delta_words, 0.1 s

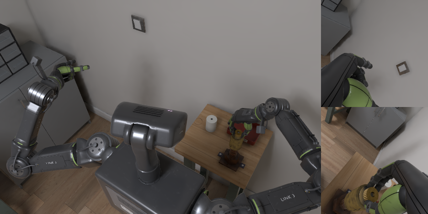R 265 918 669, 1 100 0, -85 1 52, 22, tips 15 27 124, 25 64 126, 7 64 125, -10 43 56, -22 42 51. L -357 640 818, 73 18 65, 68 -27 -69, 72, tips 15 12 123, 15 -105 124, 6 -43 74, -10 -40 66, -21 -39 60. Base. Camera 1146, -5 74 67, 100 7 0

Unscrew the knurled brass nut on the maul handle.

R left 1 down 1 away 1 ccw 28 close 15t500515496i498491498m499493497r500500500l500500500 L right 0 tipaway 0 open 1t500500500i500500501m500500500r500500501l500500500 B500500500
